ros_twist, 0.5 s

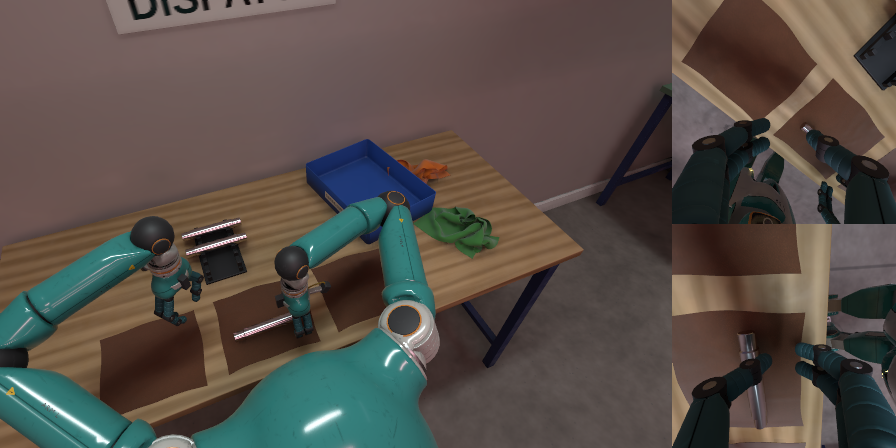R 311 -107 69, -1 0 -100, -99 16 1, 24, tips 0 -22 146, 12 20 146, -12 20 147. L 411 116 189, 0 1 -100, 51 -86 -1, 39, tips 0 33 146, 12 -23 147, -12 -23 147. Base. Camera -181 104 977, 58 -37 -72, -53 -85 1

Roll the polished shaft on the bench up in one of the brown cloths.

right_twist: {linear: {x: -0.001, y: -0.001, z: -0.016}, angular: {x: 0.00, y: 0.00, z: 0.00}}
right_gripper: {position: 0.025}
right_thumb: {thumb_x: 0.000, thumb_y: 0.000, thumb_z: 0.000}
right_index: {index_x: 0.000, index_y: 0.000, index_z: 0.000}
right_middle: {middle_x: 0.000, middle_y: 0.000, middle_z: 0.000}
left_twist: {linear: {x: -0.039, y: -0.062, z: -0.046}, angular: {x: -0.01, y: 0.01, z: 0.48}}
left_gripper: {position: 0.020}
left_thumb: {thumb_x: 0.000, thumb_y: -0.021, thumb_z: -0.005}
left_index: {index_x: 0.000, index_y: 0.013, index_z: -0.004}
left_middle: {middle_x: 0.000, middle_y: 0.013, middle_z: -0.004}
cmd_vel: {linear: {x: 0.000, y: 0.000}, angular: {z: 0.000}}
